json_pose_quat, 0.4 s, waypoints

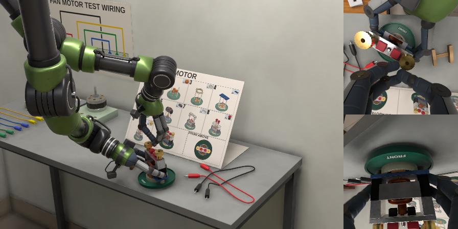R 453 -102 48, 79 -17 -59, 21 98 -1, 83, tips 0 -51 145, 12 49 145, -12 49 145. L 481 -70 120, 3 -7 -100, -23 97 -8, 0, tips 0 2 138, 12 -10 145, -12 -4 142. Base. Camera -393 -1325 855, 55 73 -39, 79 -61 -4
{"right": {"position": [0.453, -0.102, 0.048], "rotation": [0.451, 0.091, 0.887, -0.051], "gripper": 0.083, "thumb": [0.000, -0.051, 0.145], "index": [0.012, 0.049, 0.145], "middle": [-0.012, 0.049, 0.145]}, "left": {"position": [0.481, -0.070, 0.120], "rotation": [0.012, -0.115, 0.993, -0.039], "gripper": 0.000, "thumb": [0.000, 0.002, 0.138], "index": [0.012, -0.010, 0.145], "middle": [-0.012, -0.004, 0.142]}, "base": [0.000, 0.000, 0.000]}

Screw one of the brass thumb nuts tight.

{"right": {"position": [0.455, -0.104, 0.046], "rotation": [0.450, 0.100, 0.886, -0.050], "gripper": 0.068, "thumb": [0.000, -0.020, 0.142], "index": [0.012, 0.026, 0.144], "middle": [-0.012, 0.024, 0.143]}, "left": {"position": [0.478, -0.067, 0.118], "rotation": [0.009, -0.116, 0.993, -0.037], "gripper": 0.037, "thumb": [0.000, 0.029, 0.146], "index": [0.012, -0.023, 0.147], "middle": [-0.012, -0.025, 0.147]}}
